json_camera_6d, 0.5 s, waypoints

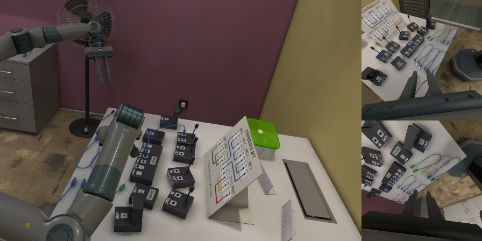R -244 98 1070, -39 41 83, -87 12 -47, 30. L -370 -194 1517, 20 98 2, -81 18 -55, 30. Base. Camera 949, 15 -85 -51
{"right": {"position": [-0.244, 0.098, 1.070], "rotation": [0.293, 0.906, -0.306, -0.873, 0.123, -0.472], "gripper": 0.030}, "left": {"position": [-0.370, -0.194, 1.517], "rotation": [0.545, -0.092, -0.834, -0.814, 0.182, -0.552], "gripper": 0.030}, "base": [0.000, 0.000, 0.000]}

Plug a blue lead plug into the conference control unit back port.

{"right": {"position": [-0.230, 0.048, 1.098], "rotation": [0.301, 0.904, -0.304, -0.870, 0.130, -0.475], "gripper": 0.030}, "left": {"position": [-0.376, -0.198, 1.525], "rotation": [0.493, 0.052, -0.868, -0.848, 0.249, -0.467], "gripper": 0.030}, "base": [0.000, 0.000, 0.000]}
